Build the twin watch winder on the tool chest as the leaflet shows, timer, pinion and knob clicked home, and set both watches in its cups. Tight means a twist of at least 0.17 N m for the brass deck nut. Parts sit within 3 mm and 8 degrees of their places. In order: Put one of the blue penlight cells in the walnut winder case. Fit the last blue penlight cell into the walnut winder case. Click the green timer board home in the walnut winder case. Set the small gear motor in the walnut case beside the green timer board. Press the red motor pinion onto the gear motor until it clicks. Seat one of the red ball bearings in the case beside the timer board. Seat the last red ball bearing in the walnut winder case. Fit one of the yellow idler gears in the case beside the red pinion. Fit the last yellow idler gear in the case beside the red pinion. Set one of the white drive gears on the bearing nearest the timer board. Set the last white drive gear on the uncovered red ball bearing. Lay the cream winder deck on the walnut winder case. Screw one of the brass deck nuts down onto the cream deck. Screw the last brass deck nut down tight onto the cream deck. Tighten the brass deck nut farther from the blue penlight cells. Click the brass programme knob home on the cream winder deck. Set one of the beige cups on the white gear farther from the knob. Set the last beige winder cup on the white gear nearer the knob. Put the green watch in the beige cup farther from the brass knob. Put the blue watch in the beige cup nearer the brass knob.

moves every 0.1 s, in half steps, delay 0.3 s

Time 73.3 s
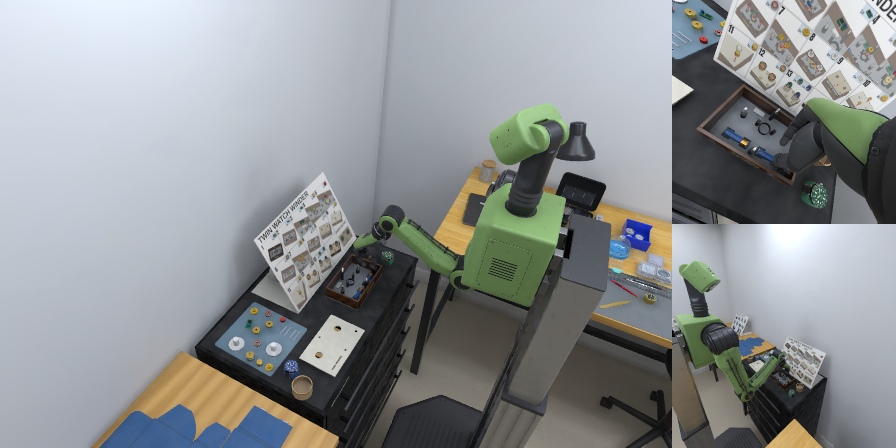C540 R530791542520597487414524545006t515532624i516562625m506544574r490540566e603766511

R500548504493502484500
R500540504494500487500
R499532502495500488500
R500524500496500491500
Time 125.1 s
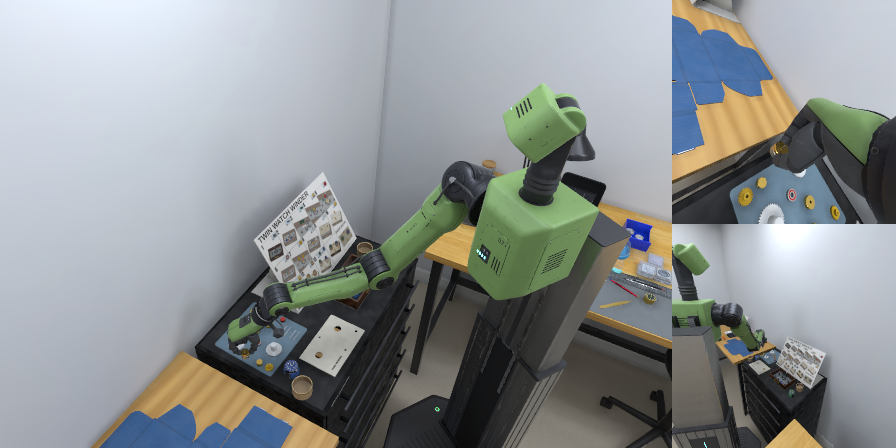C540 R439787452500600501401500488008t515531624i515564625m507544563r490542556e531735484

hold
R514498516498508498500
R529498536497516496500
R544500555496524497500
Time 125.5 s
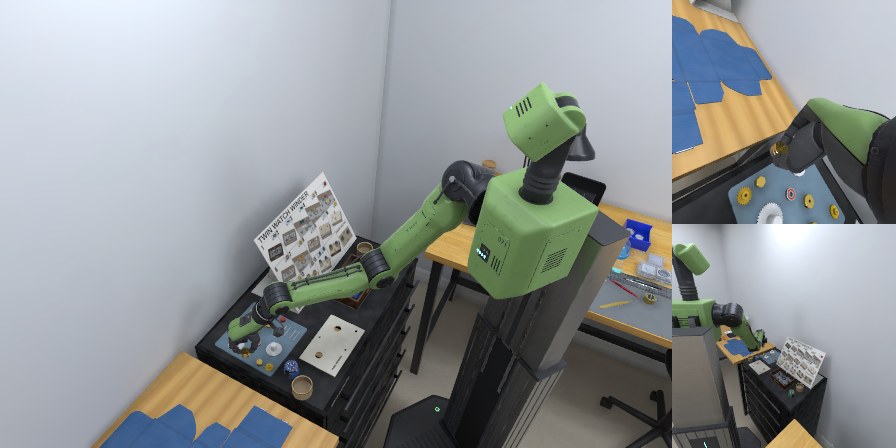C540 R439787453500600500401500489008t515531624i515564625m507544563r490542556e532735484

R553498566494530497500
R560500571495532495500
R560500571496532497500
R562500572496532497500
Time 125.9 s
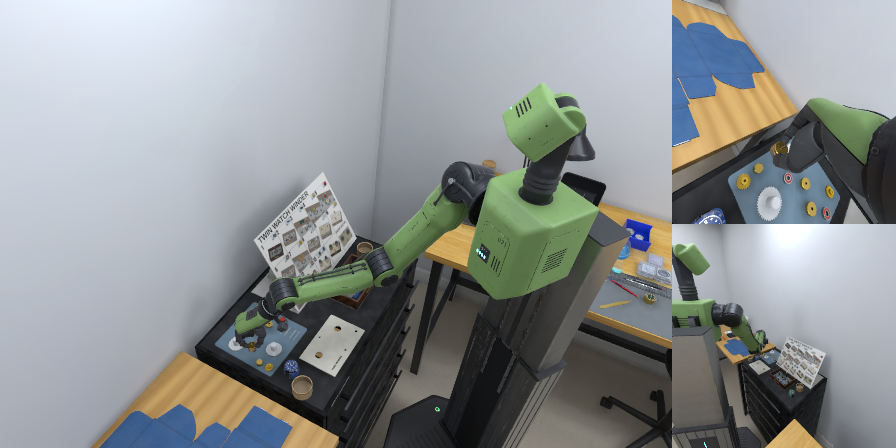C540 R446787462502600497400502502008t515531624i515564625m507544563r490542556e539740494

R564498572496534499500t500511497i502487497m500501500r499501500
R564498574498534498500
R567498576500532498500
R567498576500532500500
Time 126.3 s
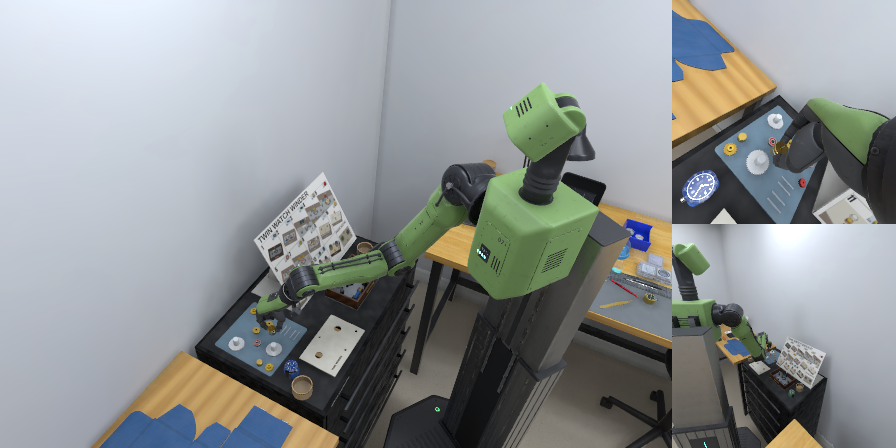C540 R458786475503600493403504523008t515531624i515564625m507544563r490542556e547742505

R569498576500534500500
R571498577502534500500
R571500577504532499500
R569500576506532499500
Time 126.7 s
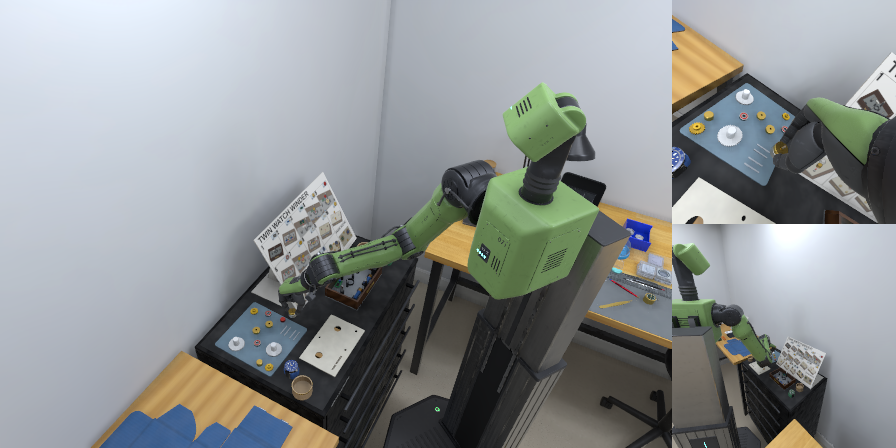C540 R472786491501600491411505546009t515531624i515564626m507545563r489543556e558741521

R569498576506532501500
R571498575506532501500
R571498575508532501500
R568500574508532501500
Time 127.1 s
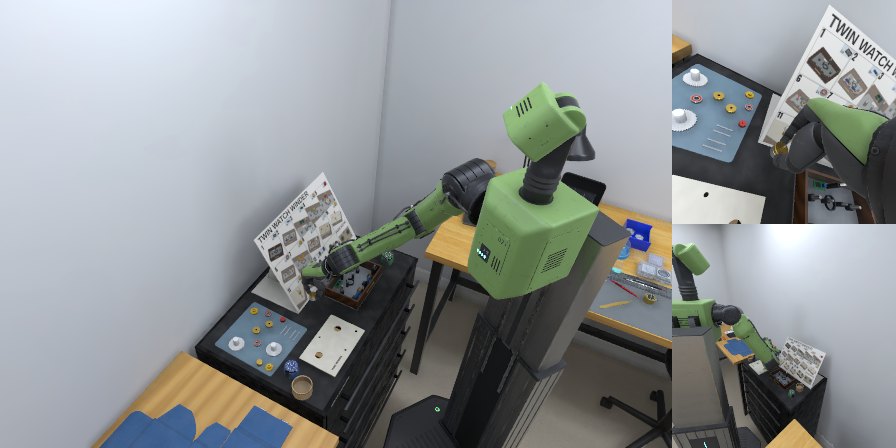C540 R487786507499600494425503566009t515531624i515564626m507545563r489543556e568734537

R568504572508532503500
R564512568508534501500
R557522561508534501500
R545542551504532499500
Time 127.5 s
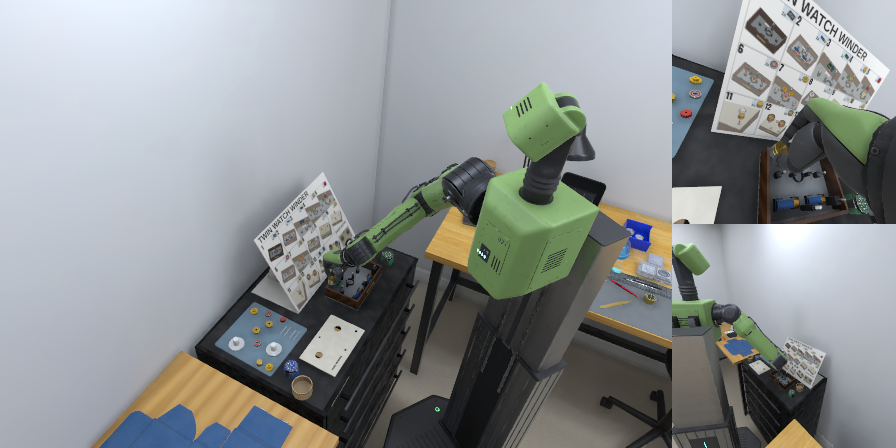C540 R502785524496600500443498582009t515531624i515564626m507545563r489543556e574724551

R533556538500530498500
R517558520497526496500
R505550505496518497500
R500530500
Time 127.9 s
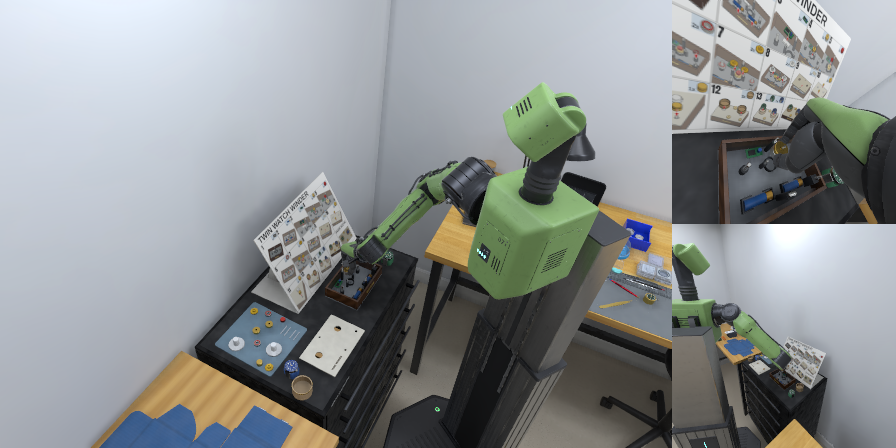C540 R515792538496600505467494594009t515531624i515564626m507545563r489543556e580720554

hold
R500500500500500500500
hold
R500500498
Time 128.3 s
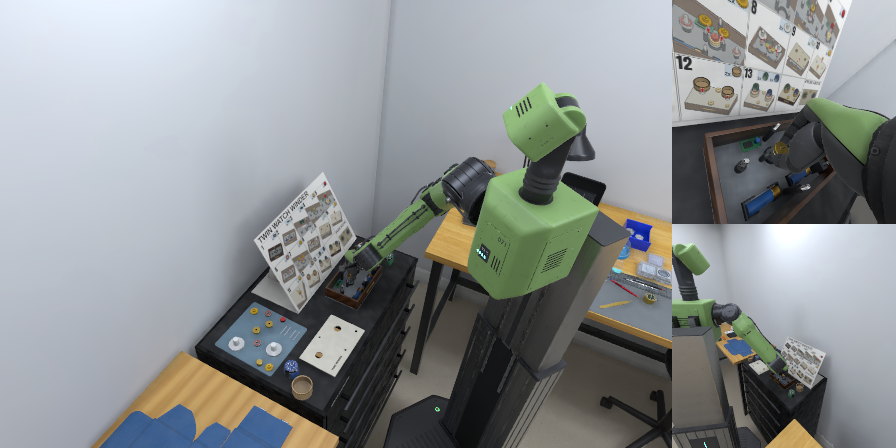C540 R516801540498600503477497597009t515531624i515564626m507545563r489543556e581725550

R498508498500502500500
R498514500500504498500
R500516500500506498500
R500512500
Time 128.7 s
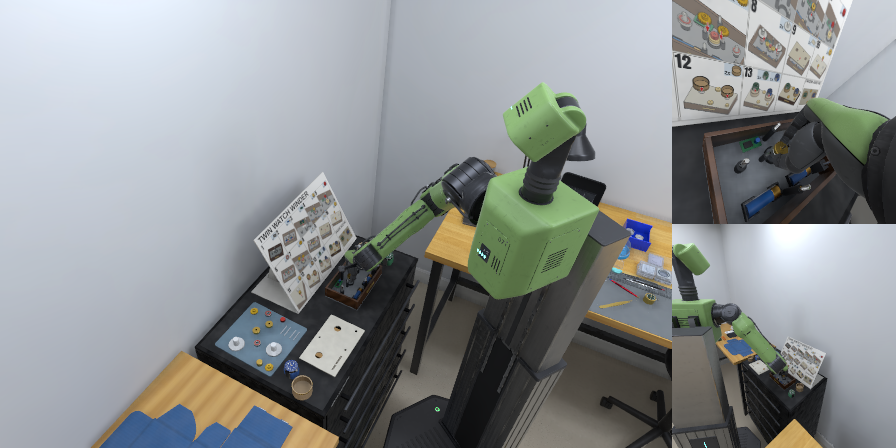C540 R516801540498600503477497597009t515531624i515564626m507545563r489543556e581725549

R500506500
hold
hold
R500504500500502500500
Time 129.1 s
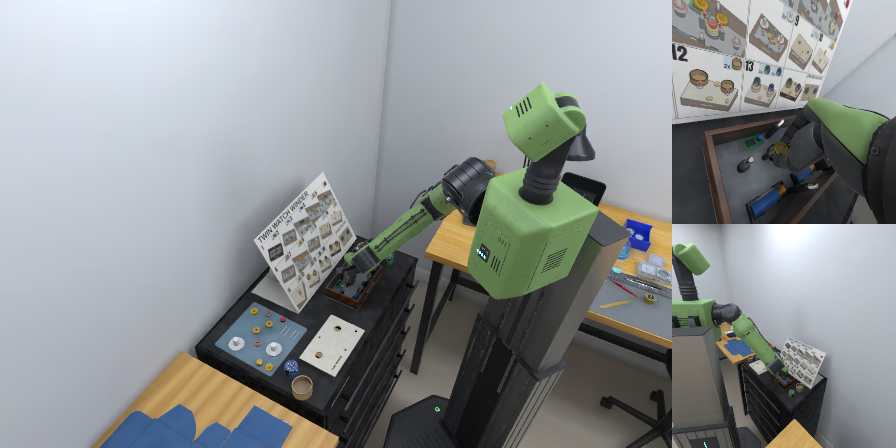C540 R516804540499600502480498598009t515531624i515564626m507545563r489543556e581727547

R500506500
hold
hold
hold
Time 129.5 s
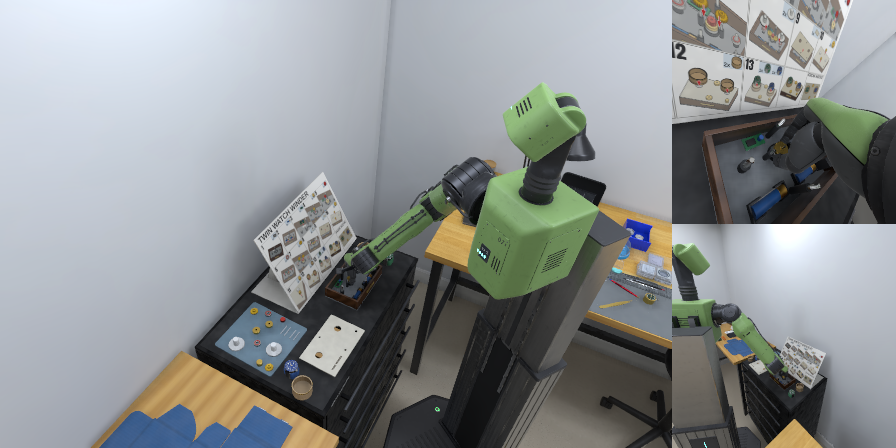C540 R516805540500600502481498598009t515531624i515564626m507545563r489543556e581728547

Rt500506499i501493498
Rt501500500i500499500
Rt500499500i500502500
Rt500498500i500503500
Rt500497500i500504500
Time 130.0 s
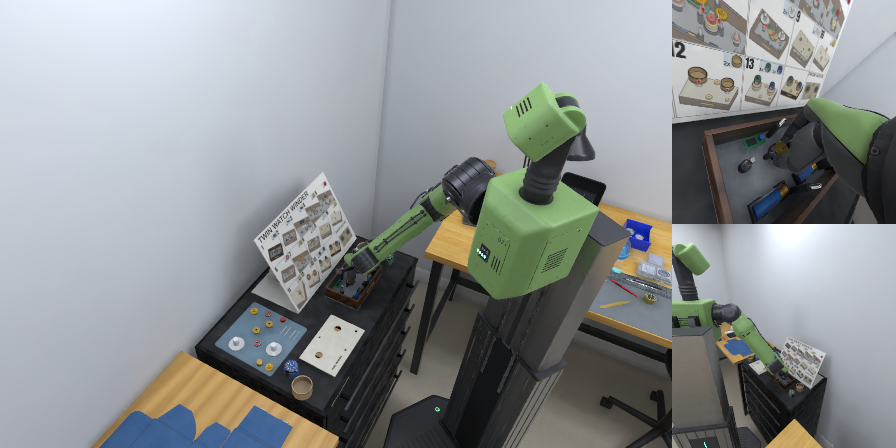C540 R516805540500600502481498598009t515530625i515564626m507545563r489543556e581728547

Rt500496500i500504500
Ri500502500m500499503r500499503
Rt500499500m500499506r500499505
Rr500499505
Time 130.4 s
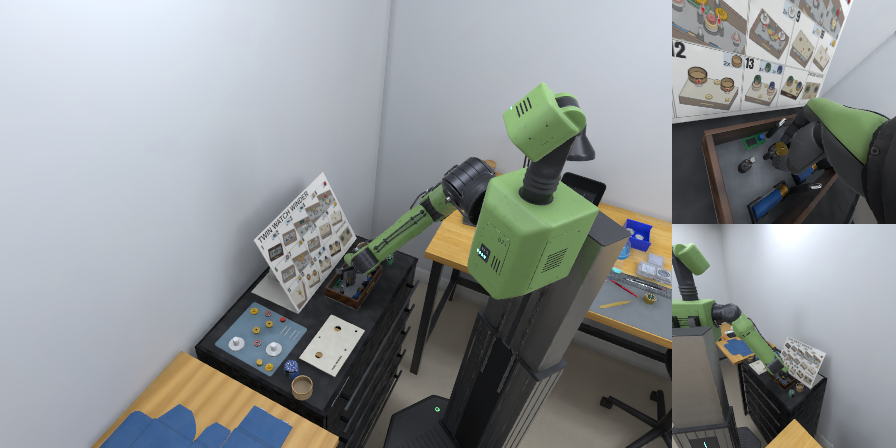C540 R516805540500600502481498598014t515527625i515568626m507545563r489543556e581728547

Ri500499500m499500506r501499505
Rm500500502r501499505
Rm500500502r501499504
R500494500500496500500m500500502
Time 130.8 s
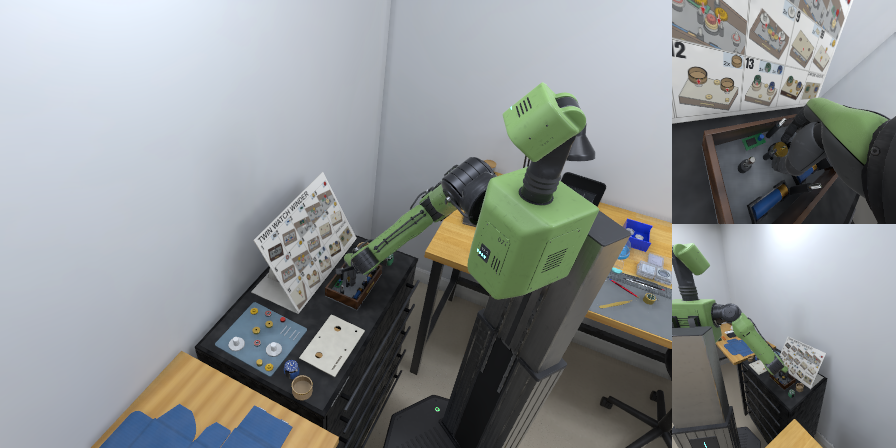C540 R516805540500600502481498598016t515525625i515569626m507544569r490542562e581728547

R500480500500490502500
R500468500502484502500m500500502
R502460500502478502500m500500502
R502456500504474501500
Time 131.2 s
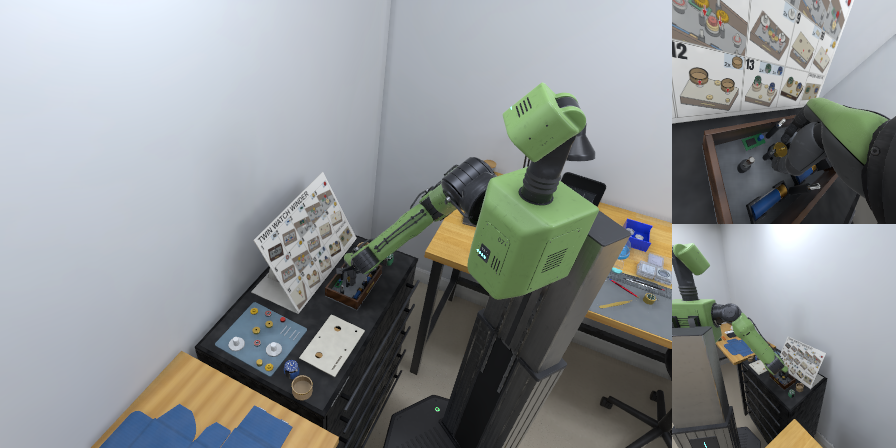C540 R516803540499600502478498597016t515525625i515569626m506544572r490541565e581726549

R500452498504474501500
R500458498502476502500m500500501
R500468498502478502500
R502480500500486502500
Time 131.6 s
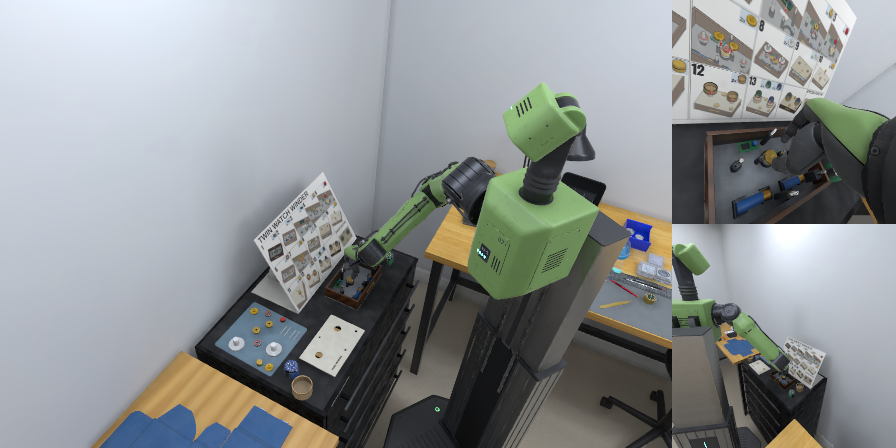C540 R516795540497600504463495593016t515525625i515569626m506544573r490541565e581720554

R502492500500494500500
hold
hold
hold
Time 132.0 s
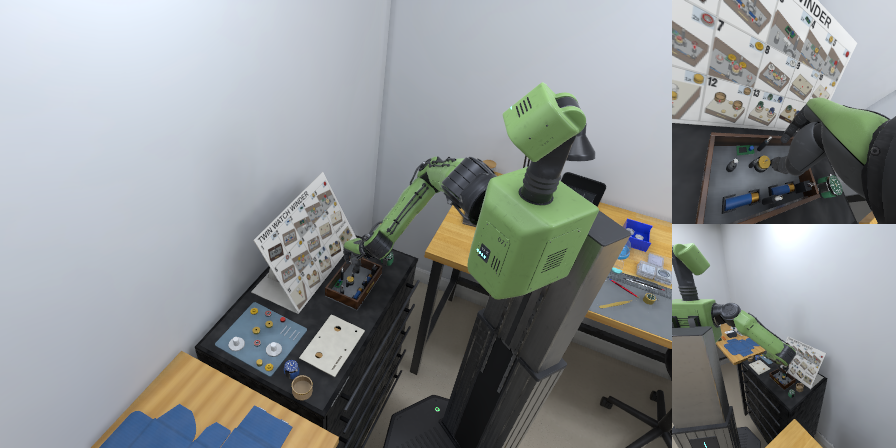C540 R516789540495600505451493587016t515525625i515569626m507544574r490541565e579710562

Rt500499500i500501500
Rt500491501i499510501
Rt499478502i499524501
Rt500471500i500531499
Rt500472497i501523497
Rt501482496i501514496
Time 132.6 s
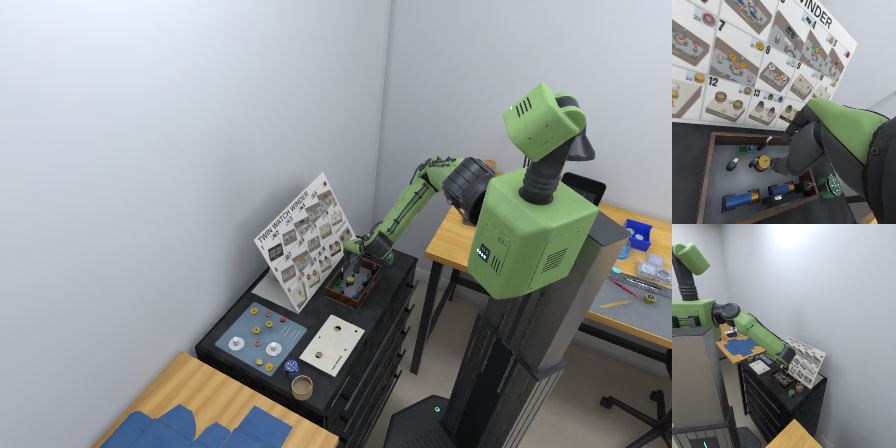C540 R516789540496600505451493587030t515516626i514580627m507544574r490541565e579710561

hold
Ri500504499
hold
hold
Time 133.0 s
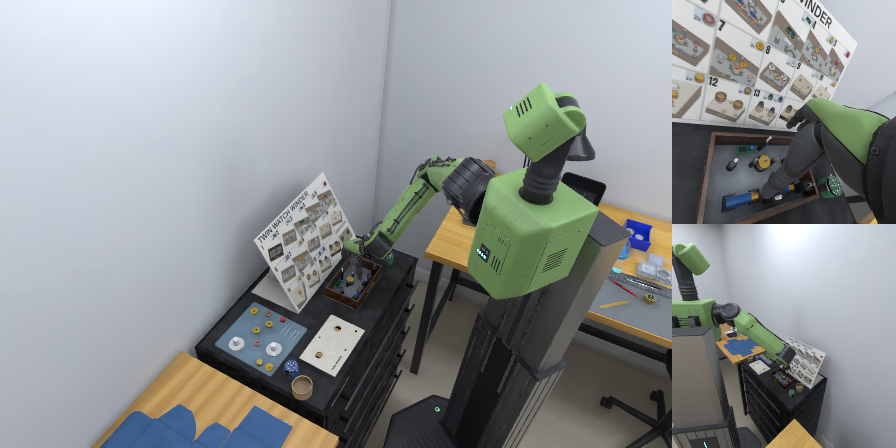C540 R516789540496600505451493587069t515490624i515603624m507544574r490541565e579710561

hold
R496490497500492502500t500514502i500492502
R489484489498486502500t500517500i500488502
R467492466492482503500t500515497i500488501
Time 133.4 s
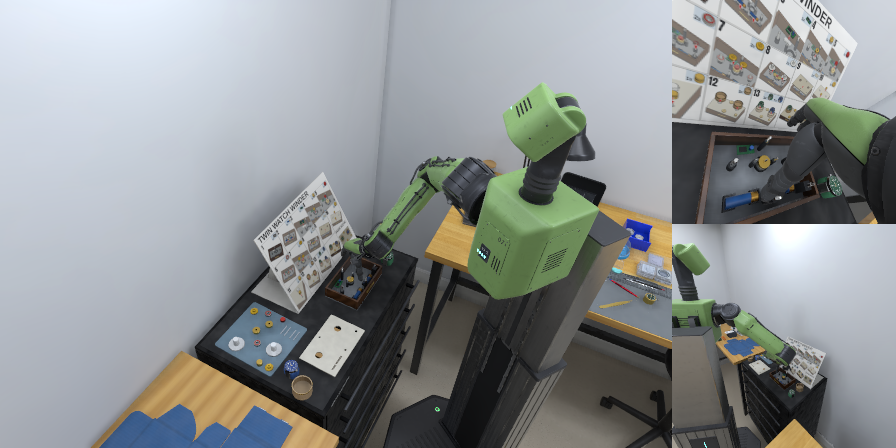C540 R516789540496600505451493587072t515488623i515606623m507544574r490541565e579710561

R444502441487482506500t500510492i500488495
R430504429485482508500t500512484i500489489
R428502427485482508500i501487483
R429496425485480510500t501511490i501490487
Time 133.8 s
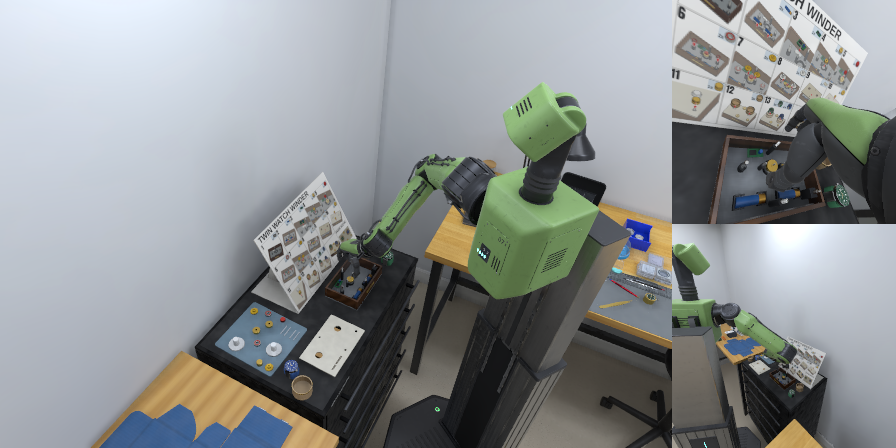C540 R509788533493600499441496581046t516506621i515591625m507544574r490541565e577711560

R432490426485480510500t501511496i501490493
R432486428487480512500t501508498i501490498
R432482428487480512500t500503500i501495500
R432480426490480513500t500499500i501496500
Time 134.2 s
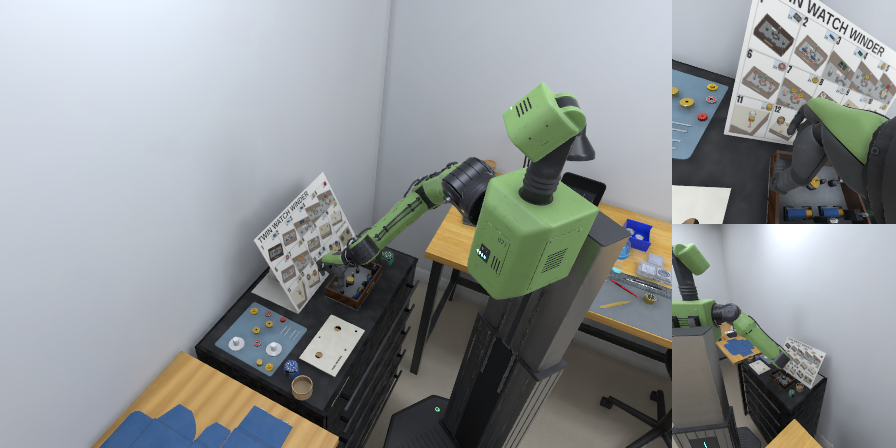C540 R494787516487598487431501572024t517520607i516575608m507544574r490541565e574723551

R432480430493480511500t500499500i500498500
R430492447501478508500t500501500
R433510465510476503500t500500499
R444528485518476496500t500503499i500496499m500500498r500500499
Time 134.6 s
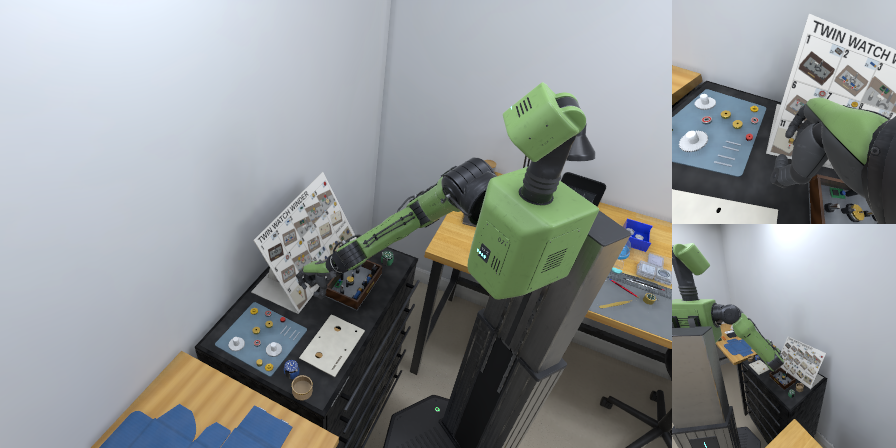C540 R481784503482596479422499562018t517523607i517569608m507544574r490541565e570730543

R456540502521480489500t500501500i500499500m499500500r500500501
R463544511522480487500t500503500i500497499m500500499r499500500
R469542510522480487500t501501501i500502501m500500501r500500501
R474544505519478487500
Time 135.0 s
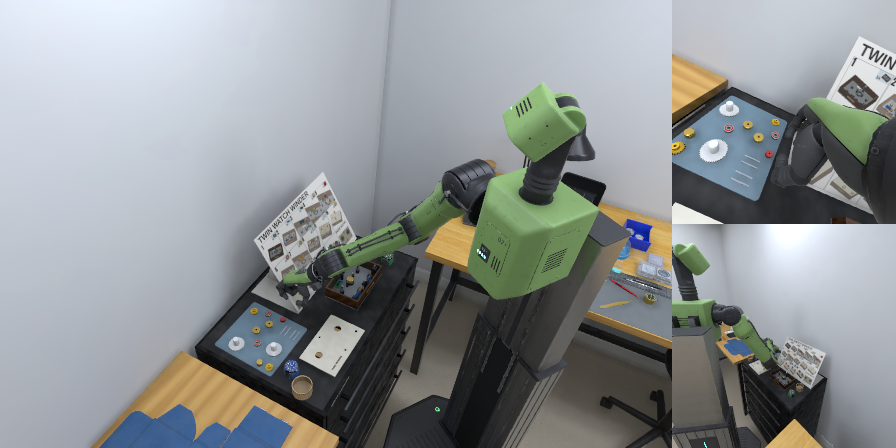C540 R468787497486598484412495548015t517525606i517566607m507544573r490541565e562737530

R480548501515480490500
R488550500509484493500
R496546503504490497500
R500528502500496500500
